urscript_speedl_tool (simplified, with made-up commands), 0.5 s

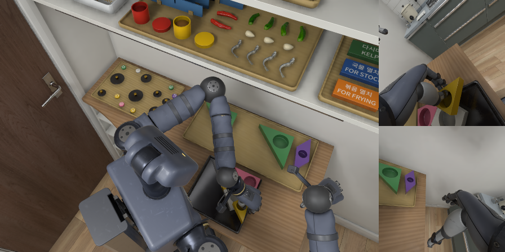R 393 966 297, 0 100 0, 84 0 55, 96, tips 15 -12 123, 21 106 124, 4 106 125, -13 107 122, -28 104 102. L 185 1131 298, 0 100 0, -91 0 41, 0, tips 15 -38 124, 23 -53 125, 6 -53 125, -10 -42 56, -22 -41 51. Base. Camera 2043, -3 86 51, 100 3 0

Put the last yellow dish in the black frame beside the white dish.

right: speedl(in_tool([0.000, 0.000, 0.000, 0.00, 0.00, 0.00]), a=5)
right: rq_move(0)
right: set_thumb([0.000, 0.000, 0.000])
right: set_index([0.000, 0.000, 0.000])
right: set_middle([0.000, 0.000, 0.000])
right: set_ring([0.000, 0.000, 0.000])
right: set_little([0.000, 0.000, 0.000])
left: speedl(in_tool([0.032, 0.000, 0.010, 0.01, 0.00, 0.12]), a=5)
left: rq_move(255)
left: set_thumb([0.000, 0.000, 0.000])
left: set_index([0.000, 0.000, 0.000])
left: set_middle([0.000, 0.000, 0.000])
left: set_ring([0.000, 0.000, 0.000])
left: set_little([0.000, 0.000, 0.000])
set_base([0.000, 0.000, 0.000])
